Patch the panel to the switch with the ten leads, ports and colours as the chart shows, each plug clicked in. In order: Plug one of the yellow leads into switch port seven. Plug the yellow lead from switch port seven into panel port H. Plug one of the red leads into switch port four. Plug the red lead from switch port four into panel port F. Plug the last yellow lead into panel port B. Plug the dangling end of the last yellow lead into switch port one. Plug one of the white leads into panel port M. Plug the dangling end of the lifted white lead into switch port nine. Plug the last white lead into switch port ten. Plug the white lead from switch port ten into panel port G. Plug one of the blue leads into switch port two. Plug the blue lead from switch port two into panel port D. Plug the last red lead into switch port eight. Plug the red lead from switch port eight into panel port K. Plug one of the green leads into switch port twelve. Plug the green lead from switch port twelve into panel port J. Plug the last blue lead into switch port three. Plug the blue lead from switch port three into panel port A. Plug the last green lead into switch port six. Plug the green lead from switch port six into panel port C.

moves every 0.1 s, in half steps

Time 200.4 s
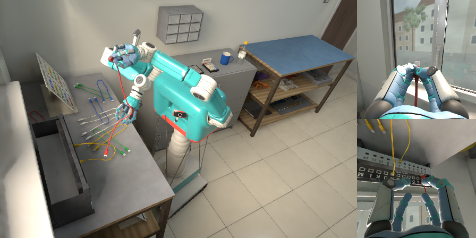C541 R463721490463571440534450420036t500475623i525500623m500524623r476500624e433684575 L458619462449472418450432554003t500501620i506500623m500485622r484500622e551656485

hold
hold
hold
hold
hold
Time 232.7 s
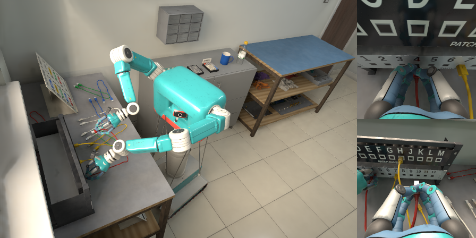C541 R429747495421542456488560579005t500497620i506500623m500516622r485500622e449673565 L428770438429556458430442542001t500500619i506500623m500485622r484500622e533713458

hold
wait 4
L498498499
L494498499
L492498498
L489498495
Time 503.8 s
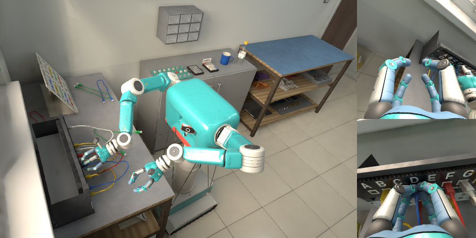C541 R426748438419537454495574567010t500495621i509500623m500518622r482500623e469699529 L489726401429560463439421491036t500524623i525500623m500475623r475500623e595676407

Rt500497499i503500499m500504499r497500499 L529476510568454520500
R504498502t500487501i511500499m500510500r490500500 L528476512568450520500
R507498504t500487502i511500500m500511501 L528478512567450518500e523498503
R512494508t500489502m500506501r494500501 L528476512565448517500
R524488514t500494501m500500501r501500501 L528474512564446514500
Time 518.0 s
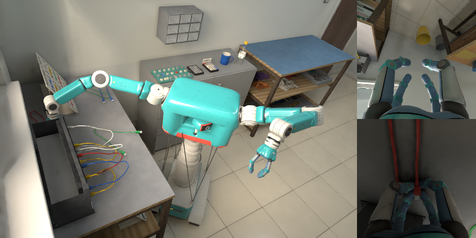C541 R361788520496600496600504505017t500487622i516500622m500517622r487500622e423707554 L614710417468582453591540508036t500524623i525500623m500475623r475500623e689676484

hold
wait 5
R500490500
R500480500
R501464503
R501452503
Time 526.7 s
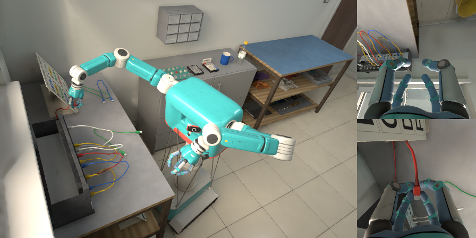C541 R386751543483598492590512458017t500487622i516500622m500516622r487500622e443698603 L525710412446582481579541454036t500524623i525500623m500475623r475500623e628672422

R503498444500490500500t501522486i464503470m502465473r534504472 L503496504 B498471479
R503496441499490502500t501522486i464503470m502465473r534504472 L502498505 B498470479
R503496445499490502500t501522485i464503469m502465473r534504472 B497469479
R502496447500490500500t501522485i464503469m502466473r534504472 L500496504498498499500 B497468480
R505496449500492500500i464503469m502466473r534504472 L500496504 B497467476
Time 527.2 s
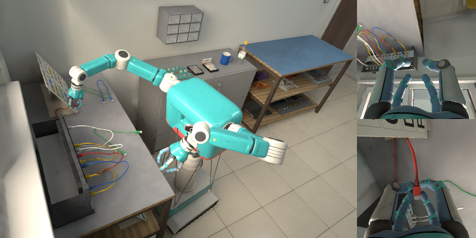C541 R386751543483598492590512458017t500487622i516500622m500516622r487500622e444700601 L514710416445582484575540447036t500524623i525500623m500475623r475500623e617672416

R500498455498492499500t501522486i464503470m502465473r534504472 L495498506500500500500 B497466480
R502500447500490500500t501521486i464503470m502465473r534504472 L499498502 B497465482
R505494449499492502500t501521486i464503469m502465473r533504472e494498459 B497464481
R503496454499492502500t501522486i464504469m502466473r533504472e495494460 L504496504 B496463484
R502496452500492500500t501522486i464504469m502466473r533504472e496498458 L503498504500498500500 B496462484
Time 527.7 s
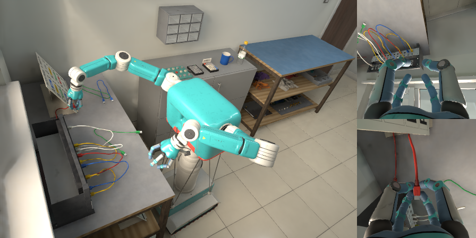C541 R386752539483598491591512460016t500487622i516500622m500516622r487500622e446700597 L506710419444582488571540443036t500524623i525500623m500475623r475500623e607672412

R504494460500494500500t501521486i464504469m502465473r534504472e495502464 L503498504 B497462478
R500498473500494500500t501521486i464504469m502465473r533504472e496508476 L494498508500502500500 B497461479
R500502464500492500500t501521486i464504469m502465473r533504472e495504469 L496498504500500500500 B497460487
R506496452500492500500t501521486i464504469m502466473r533504472e495504460 L510496498 B497459484
R504492464499494502500t501521486i464504469m502466473r533504472 L507496504 B498459482
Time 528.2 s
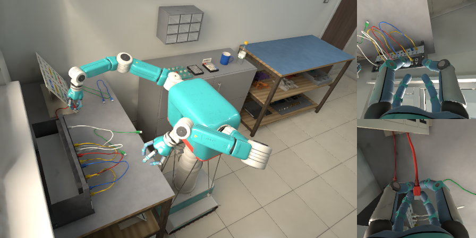C541 R386751540483598491591512460017t500487622i516500622m500516622r487500622e448701595 L498710423443582492568541439036t500524623i525500623m500475623r475500623e599671409

R502498474t501521486i464504469m502466473r533504472 B498458482
R500500473500496500500t501521486i464504469m502465473r533504472 B499457487
R505496462500492500500t501521486i464504469m502465473r533504472 L505496498 B499457486
R502494470t501521486i464504469m502466473r533504472 L506496501 B500456491
R504496466500494500500t501521486i464504469m502466473r533504472 L509496500500498500500 B500456491
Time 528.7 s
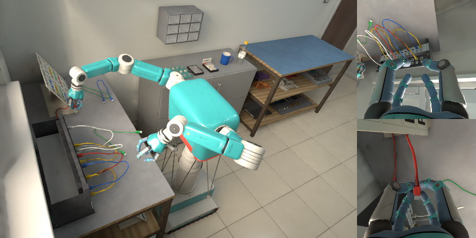C541 R386751540483598491590512459016t500487622i516500622m500516622r487500622e450702593 L492710427443582495565541435036t500524623i525500623m500475623r475500623e592671407

R502496474t501521486i464504469m503466473r533504472 B500455492
R504496479500496500500t501521486i464504469m503466473r533504472 L506496501 B500455491
R502496487t501521486i464504469m503466473r533504472 L501496503 B501455488
R502496492t501521486i464504469m503466473r533504472 L497496505 B501455489
R501498489499498502500t501521486i464504469m503466473r533504472 L500498504 B502454496
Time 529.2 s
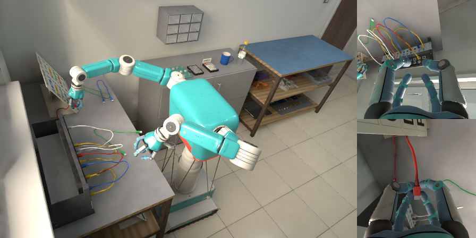C541 R387752541483598491591511459016t500487622i516500622m500516622r487500622e452703592 L489710429443582496563540434036t500524623i525500623m500475623r475500623e588671406

R504496475502494501500t501521486i464504469m503466473r533504472 L512498495500498500500 B502454499
R502496479t501521486i464504469m503466473r533504472 L514498494 B502453500
R502496483500498500500t501521486i464504469m503466473r533504472 L511496496500498500500
Rt501521486i464504469m503466473r533504472
R502498501t501521486i463504469m503466473r533504472
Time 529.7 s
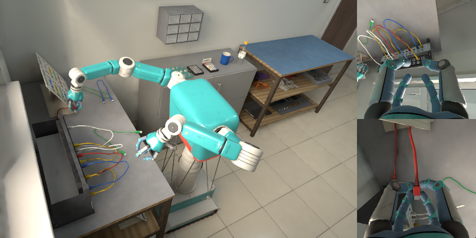C541 R387751537483598491592512462016t500487622i516500622m500516622r487500622e452703587 L491710428443582495564540435036t500524623i525500623m500475623r475500623e589672405

Rt501521486i463504469m503466473r533504472 L500498500
R501496503t501521486i464504469m503466473r533504472
Rt501521486i464504470m503465473r533504472
Rt501521486i464504470m503465473r533504472
R503496499t501521486i464504469m503466473r533504472
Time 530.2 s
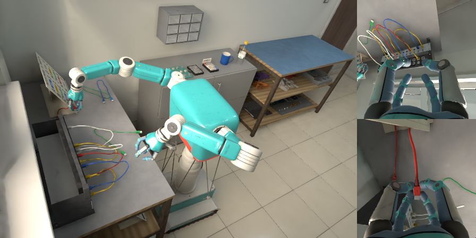C541 R387751538483598491591512461016t500487622i516500622m500516622r487500622e453703588 L490710429443582495564540435036t500524623i525500623m500475623r475500623e589672405

R503496499t501521486i464504469m503466473r533504472 L504496500
Rt501521486i464504469m503466473r533504472
R501498498t501521486i464504469m503466473r533504472
R502492501499502502500t501521486i464504469m503466473r533504472 B500500500
R505476503497508505500t501521486i464504469m503466473r533504472
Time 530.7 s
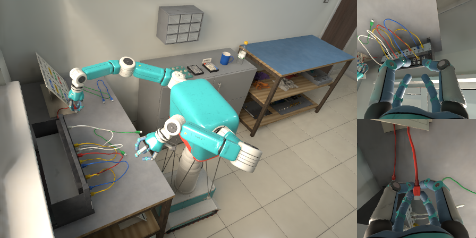C541 R388751541482598491590513458016t500487622i516500622m500516622r487500622e453703588 L489710430443582496563540434036t500524623i525500623m500475623r475500623e589672405

R507452513494516513500t501521486i464504469m503466473r533504472
R511432483490520520500t501521486i464504469m503466473r533504472 L509496496500498500500
R512416486488528525500t501521486i464504469m503466473r533504472 L512500490
R516406504483532525500t501521486i464504469m503466473r533504472 L506496501
R513408518481534524500t501521486i464504469m503466473r533504472e521454548 L496496507
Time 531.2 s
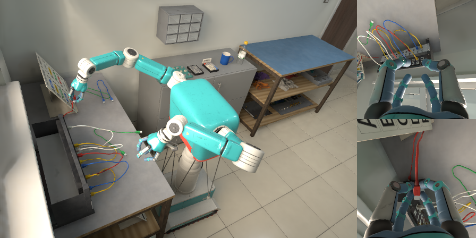C541 R389730537461591486575523438016t500487622i516500622m500516621r487500622e456693598 L492710428443582495565540435036t500524623i525500623m500475623r475500623e590672405

R511410514479534523500t501521486i464504469m503466473r533504472e523454543 L493498505
R513408509479532523500t501521486i464504469m503466473r533504472e524460537 L496498503500502500500
R515408505477528524500t501521486i464504469m503466473r533504472e521468530
R513410504475528523500t501521486i464504469m503466473r533504472e521470526
R513410504472526524500t501521486i464504470m503466473r533504472e521472526
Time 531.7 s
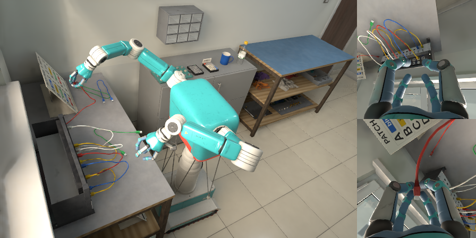C541 R392706538438576482549520415016t500487622i516500622m500516621r487500622e462683607 L491710429443582495564540434036t500524623i525500623m500475623r475500623e589672405

R514410503471524523500t501521486i464504470m503466473r533504472e521476526
R516410504469522522500t501521486i464504470m503466473r533504472e520478523
R518408504469520522500t501521486i464504469m503466473r533504472
R518410504469520522500t501521486i464504469m503466473r533504472
R520410505467520522500t501521486i464504470m503466473r533504472
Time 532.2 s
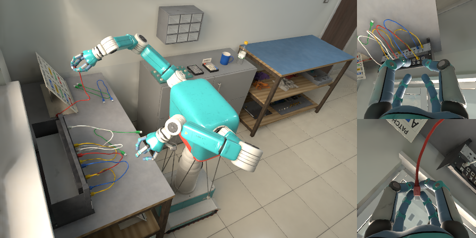C541 R395682539419555477528501404016t500487622i516500622m500516621r487500622e467677613 L491710429443582495564540435036t500524623i525500623m500475623r475500623e589672405

R522410504466518523500t501521486i464504470m503466473r533504472
R522412504466518523500t501521486i464504470m503466474r533504472
R522414504467518522500t501521486i464504470m503466474r533504472e517480506
R524412505465516521500t501521486i464504470m503466473r533505472e517478502
R529412505464516522500t501521486i464504470m503466473r533505472e515482501
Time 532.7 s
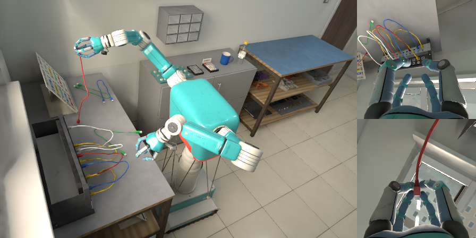C541 R401658540407529478514474405016t500487622i516500622m500516621r487500622e471672615 L491710428443582495564540435036t500524623i525500623m500475623r475500623e589672405

R528414507464514522500t501521486i464504470m503466473r533505472
R528414507463510524500t501521486i464504470m503466473r533505472
R528416507463508524500t501521486i464504470m503466473r533505472
R528414507462506523500t501521486i464504470m503466473r533505472
R529414505462502523500t501521486i464504470m503466473r533505472 L500498500
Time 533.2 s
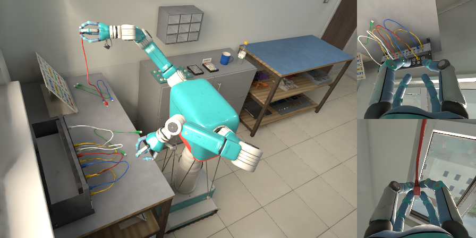C541 R408634542402501480516445418016t500487622i516500622m500516621r487500622e473669615 L491710429443582495564540435036t500524623i525500623m500475623r475500623e589672405

R529416505464500522500t501521486i464504470m503466473r533505472e511486496
R524426505468500520500t501521486i464504470m503466473r533505472
R518444504474500516500t501521487i464504470m503466474r533505472
R513464502484498510500t501521487i464504470m503466474r533505472
R506484501t501521487i464504470m503466474r533505472
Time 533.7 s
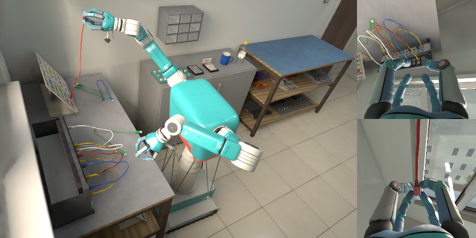C541 R413619543403483481525430433016t500487622i516500622m500516621r487500622e475667613 L491710428443582495564540435036t500524623i525500623m500475623r475500623e589672405

R504492502499500502500t501521486i464504469m503466473r533505472
Rt501521486i464504469m503466473r533505472
Rt501521486i464504469m503466473r533505472
Rt501521486i464504470m503466474r533505472
Rt501521486i464504470m503466474r533505472
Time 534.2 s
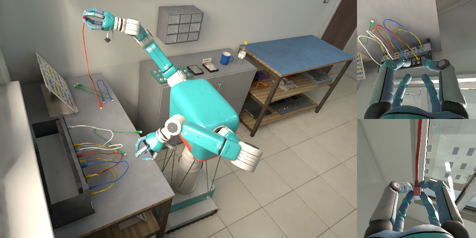C541 R413619543403483482525430433016t500487622i516500622m500516621r487500622e475667613 L491710428443582495564540435036t500524623i525500623m500475623r475500623e589672405

Rt501521486i464504470m503466474r533505472
Rt501521487i464504470m503466474r533505473
Rt501521487i464504470m503466474r533505473
Rt501521486i464504469m503466473r533505472
Rt501521486i464504469m503466473r533505472
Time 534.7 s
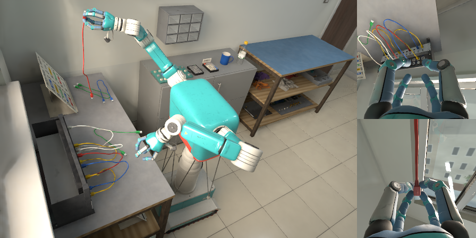C541 R413619543403483482525430433016t500487622i516500622m500516621r487500622e475667613 L491710428443582495564540435036t500524623i525500623m500475623r475500623e589672405

Rt501521487i464505470m503466474r533505473
Rt501521486i464505470m503466474r533505472
Rt501521487i464505470m503466474r533505473
Rt501521486i464505469m503466473r533505472
Rt501521486i464505469m503466473r533505472
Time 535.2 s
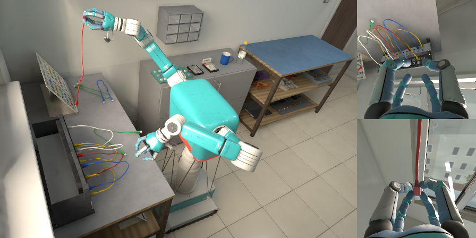C541 R413619543403483482525430433016t500487622i516500622m500516621r487500622e475667613 L491710429443582495564540434036t500524623i525500623m500475623r475500623e589672405

R504498497t501521487i464505470m503466474r533505473 L503498504
R512496486t501521486i464505470m503466474r533505472 L500502518499498502500
R522494469t501521487i464505470m503466474r533505473 L496506536500496504500
R538492445t501521487i464505470m503466474r533505473 L491514567499496506500
R552492423t501521486i464505469m503466473r533505472e510474440 L487522594498494508500e458464530
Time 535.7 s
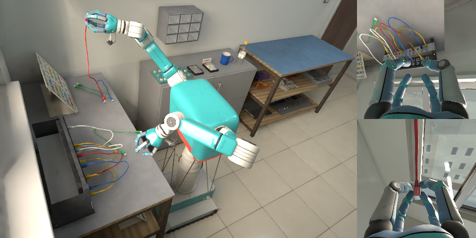C541 R419619533403483482525431433016t500487622i516500622m500516621r487500622e475665608 L489713439441580493564542436036t500524623i525500623m500475623r475500623e586670407

R560492407t501521486i464505469m503466473r533505472e515470425 L483528610497492510500e444452546
R565492401499498502500t501521487i464505470m503466474r533505473e520470416 L482530616498492513500e432450560
R568492395t501521486i464505470m503466474r533505472 L482530621498492513500e424452572
R568492395t501521487i464505470m503466474r533505472 L481528618498492513500e418456584
R569490398t501521486i464505469m503466474r533505472 L475524608499494511500e419466587
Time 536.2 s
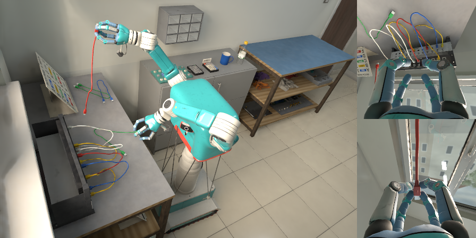C541 R436617506403482481526430433016t500487622i516500622m500516621r487500622e481657585 L483721471433573487564548439036t500524623i525500623m500475623r475500623e567657425

R569492398t501521486i464505469m503466474r533505472 L469518598500494509500e424478585
R566492399t501521487i464505470m503466474r533505473 L460510576502496505500e436494571
R565492401500498500500t501520487i464505470m503466474r533505472 L454504556e446502554
R558492410t501520487i464505470m503466474r533505473 L461500534
R549492428t501521486i464505469m503466474r533505472 L474496521
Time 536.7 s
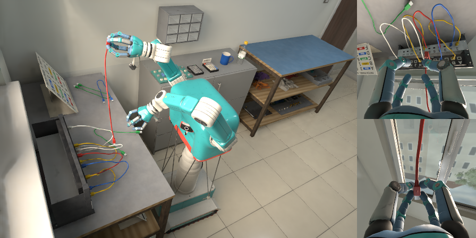C541 R452616480403483480526430433016t500487622i516500622m500516621r487500622e496656558 L472724487431571486564550441036t500524623i525500623m500475623r475500623e550655442

R533494452t501521486i464505469m503466473r533505472 L488496510
R521494470t501520487i464505470m503466474r533505472 L498496504
R510496489t501520486i464505470m503466474r533505472
Rt501520486i464505469m503466474r533505472
Rt501520487i464505470m503466474r533505472
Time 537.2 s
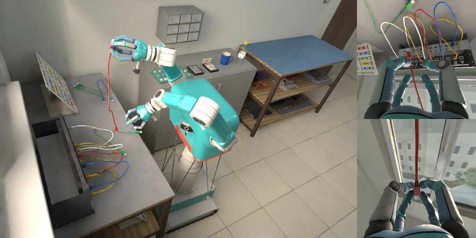C541 R456616474404483480526430433016t500487622i516500622m500516621r487500622e502658549 L471723488431571486563550441036t500524623i525500623m500475623r475500623e549655443

Rt501520487i465505470m503466474r533505472
Rt501520487i465505470m503466474r533505472
Rt501520487i464505470m503466474r533505472 L502498501
Rt501520487i465505470m503466474r533505472
Rt501520487i465505470m503466474r533505472
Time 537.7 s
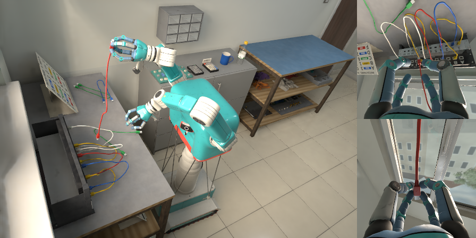C541 R456616474404482480526430433016t500487622i516500622m500516621r487500622e502658549 L471723488431571486563550441036t500524623i525500623m500475623r475500623e549655443

Rt501520487i465505470m503466474r533505472
Rt501520487i465505470m503466474r533505472
Rt501520487i465505470m503466474r533505472
Rt501520487i465505470m503466474r533505472
Rt501520487i465505470m503466474r533505472
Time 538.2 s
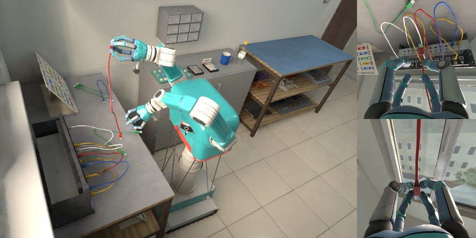C541 R456616474404482480526430433016t500487622i516500622m500516621r487500622e502658549 L471724488431571486563550441036t500524623i525500623m500475623r475500623e549655443

Rt501520487i465505470m503466474r533505472
Rt501520487i465505470m503466474r533505472
Rt501520487i465505470m503466474r533505472
Rt501520487i465505470m503466474r533505472
Rt501520487i465505470m503466474r533505472
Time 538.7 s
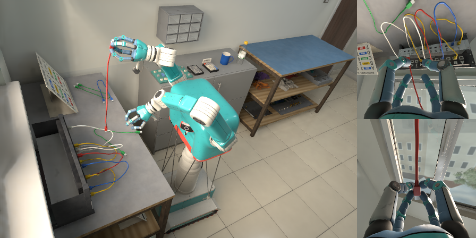C541 R456616474404482480526430433016t500487622i516500622m500516621r487500622e502658549 L471724488431571486563550441036t500524623i525500623m500475623r475500623e549655443

Rt501520487i465505470m503466474r533505472
Rt501520487i465505470m503466474r533505472
Rt501520487i465505470m503466474r533505472
Rt501520487i465505470m503466474r533505472
Rt501520487i465505470m503466474r533505472
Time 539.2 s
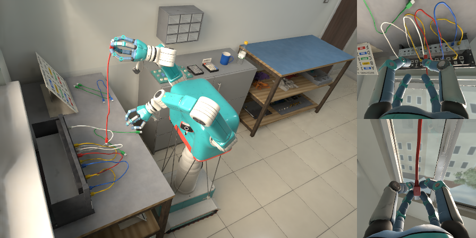C541 R456616474404482480526430433016t500487622i516500622m500516621r487500622e502658549 L471723488431571486563550441036t500524623i525500623m500475623r475500623e549655443

Rt501520487i465505470m503466474r533505472
Rt501520487i465505470m503466474r533505472
Rt501520487i465505470m503466474r533505472
Rt501520487i465505470m503466474r533505472
Rt501520487i465505470m503466474r533505472
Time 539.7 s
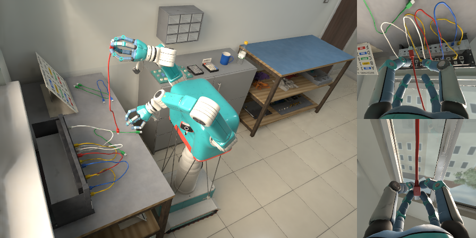C541 R456616474404482480526430433016t500487622i516500622m500516621r487500622e502658549 L471723488431571486563550441036t500524623i525500623m500475623r475500623e549655443

Rt501520487i465505470m503466474r533505472
Rt501520487i465505470m503466474r533505472
Rt501520487i465505470m503466474r533505472
Rt501520487i465505470m503466474r533506472
Rt501520487i465505470m503466474r533506472
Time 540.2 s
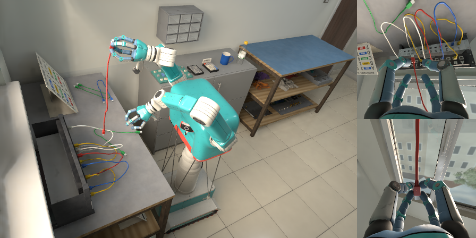C541 R456616474404482480526430433016t500487622i516500622m500516621r487500622e502658549 L471723488431571486563550441036t500524623i525500623m500475623r475500623e549655443

Rt501520487i465505470m503466474r533506472
Rt501520487i465505470m503466474r533506472
Rt501520487i465505470m503466474r533506472
Rt501520487i465505470m503466474r533506472
Rt501520487i465505470m503466474r533506472
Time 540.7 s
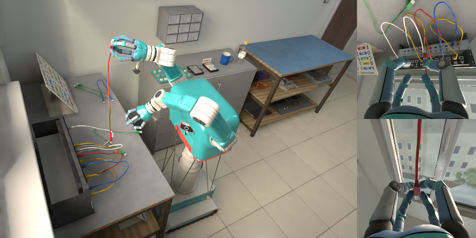C541 R456616474404482480526430433016t500487622i516500622m500516621r487500622e502658549 L471723488431571486563550441036t500524623i525500623m500475623r475500623e549655443

Rt501520487i465505470m503466474r533506472
Rt501520487i465505470m503466474r533506472
Rt501520488i465505470m503466475r533506472
Rt501520488i465505470m503466475r533506472
Rt501520488i465505470m503466474r533506472
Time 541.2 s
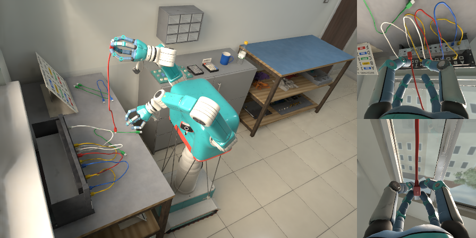C541 R456616474404482480526430433016t500486622i516500622m500516622r487500622e502658549 L471723488431571486563550441036t500524623i525500623m500475623r475500623e549655443

Rt501520487i464505469m503466474r533506472
Rt501520487i464505469m503466474r533506472
Rt501520487i464505469m503466474r533506472
Rt501520487i465505470m503466474r533506472
Rt501520487i465505470m503466474r533506472
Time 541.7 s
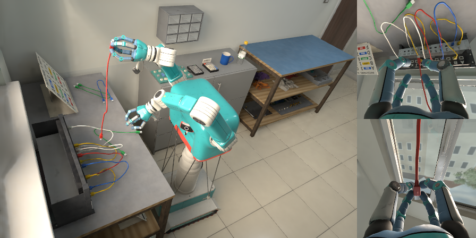C541 R456616474404482480526430433016t500486622i516500622m500516621r487500622e502658549 L471723488431571486563550441036t500524623i525500623m500475623r475500623e549655443

Rt501520487i464505469m503466474r533506472
Rt501520487i464505469m503466475r533506472
Rt501520488i464505470m503466475r533506472
Rt501520487i465505470m503466474r533506472
Rt501520487i464505470m503466474r533506472
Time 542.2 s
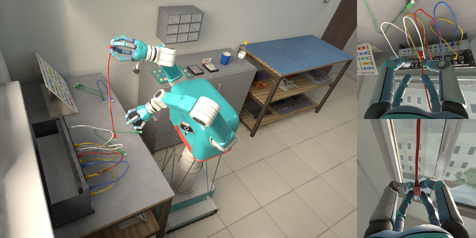C541 R456616474404482480526430433016t500486622i516500622m500516621r487500622e502658549 L471723488431571486563550441036t500524623i525500623m500475623r475500623e549655443

Rt501520487i464505469m504466474r533506472
Rt501520487i464505469m504466475r533506472
Rt501520487i464505470m504466475r533506472
Rt501520487i465505470m504466474r533506472
Rt501520488i464505470m504466475r533506472
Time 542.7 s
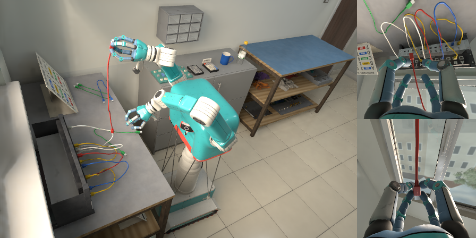C541 R456616474404482480526430433016t500486622i516500622m500516621r487500622e502658549 L471723488431571486563550441036t500524623i525500623m500475623r475500623e549655443

Rt501520488i464505470m504466475r533506472
Rt501520487i464505469m504466475r533506472
Rt501520487i464505469m504466474r533506472
Rt501520487i464505469m504466474r533506472
Rt501520487i464506470m504466475r533506472
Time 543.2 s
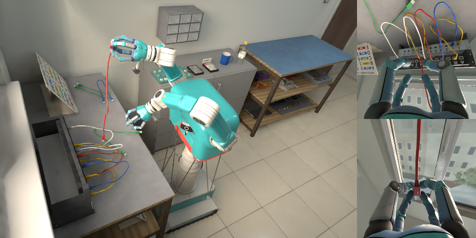C541 R456616474404482480526430433016t500486622i516500622m500516621r487500622e502658549 L471723488431571486563550441036t500524623i525500623m500475623r475500623e549655443

Rt501520487i465506470m504466475r533506472
Rt501520487i464506470m504466475r533506472
Rt501520487i464506469m504466475r533506472
Rt501520487i464506469m504466475r533506472
Rt501520487i464506470m504466475r533506472
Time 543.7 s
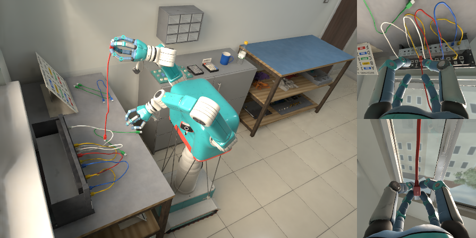C541 R456616474404482480526430433016t500486622i516500622m500516622r487500622e502658549 L471723488431571486563550441036t500524623i525500623m500475623r475500623e549655443

Rt501520488i465506470m504466475r533506472
Rt501520487i464506470m504466475r533506472
Rt501520487i464506469m504466475r533506472
Rt501520487i464506469m504466475r533506472
Rt501520487i464506470m504466475r533506472
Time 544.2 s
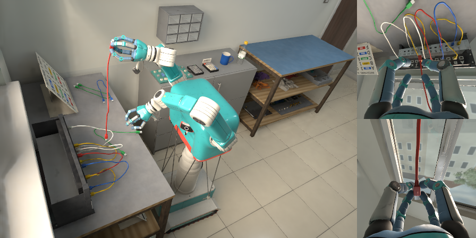C541 R456616474404482480526430433016t500486622i516500622m500516622r487500622e502658549 L471723488431571486563550441036t500524623i525500623m500475623r475500623e549655443

Rt501520487i465506470m504466475r533506472
Rt501520487i464506470m504466475r533506472
Rt501520487i464506469m504466475r533506472
Rt501520487i464506469m504466475r533506472
Rt501520487i464506470m504466475r533506472
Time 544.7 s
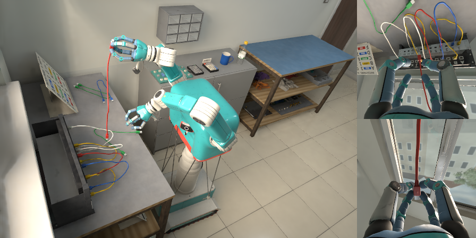C541 R456616474404482480526430433016t500486622i516500622m500516622r487500622e502658549 L471723488431571486563550441036t500524623i525500623m500475623r475500623e549655443

Rt501520487i465506470m504466475r533506472
Rt501520488i464506470m504466475r533506472
Rt501520487i464506469m504466475r533506472
Rt501520487i464506469m504466475r533506472
Rt501520487i464506470m504466475r533506472
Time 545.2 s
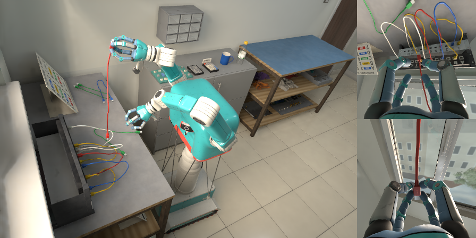C541 R456616474404482480526430433016t500486622i516500622m500516622r487500622e502658549 L471723488431571486563550441036t500524623i525500623m500475623r475500623e549655443

Rt501520487i465506470m504466475r533506472
Rt501519488i464506470m504466475r533506472
Rt501519487i464506469m504466475r533506472
Rt501520487i464506469m504466475r533506472
Rt501520488i464506470m504466475r533506472
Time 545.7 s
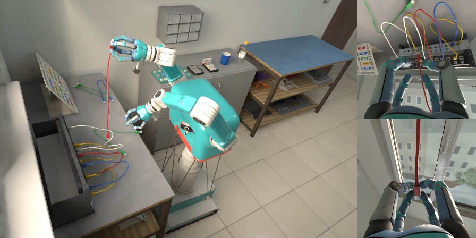C541 R456616474404482480526430433016t500487622i516500622m500516622r487500622e502658549 L471723488431571486563550441036t500524623i525500623m500475623r475500623e549655443

Rt501519488i465506470m504466475r533506472
Rt501519488i465506470m504466475r533506472 L496504498
Rt501519487i464506469m504466475r533506472 L491516496502500501500
Rt501519487i464506469m504466475r533506472 L481534493506498501500
Rt501519488i464506470m504466475r533506472 L470552488508498502500
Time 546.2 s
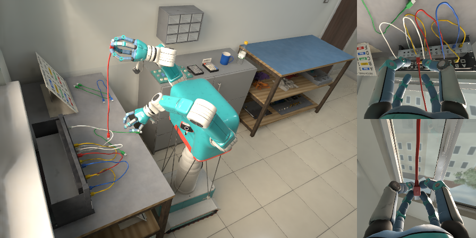C541 R456616474404482480526430433016t500486622i516500622m500516622r487500622e502658549 L468729487431571487564552443036t500524623i525500623m500475623r475500623e546657442

Rt501519488i465506470m504466475r533506472 L465560485509498500500
Rt501519488i465506470m504466475r533506472 L469556487509500500500e467534490
Rt501519488i464506470m504466475r533506472 L476544490508500502500
Rt501519488i464506470m504466475r533506472 L485526495
Rt501519488i464506470m504466475r533506472 L493512496
